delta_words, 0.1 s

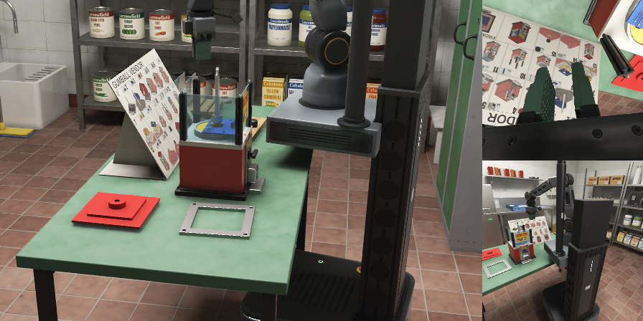R -101 403 1808, 1 100 0, 34 0 -94, 22. Base. Camera 718, 1 37 93, 100 -2 0

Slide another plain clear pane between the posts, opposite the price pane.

R left 9 down 18 away 60 ccw 8 B500500500
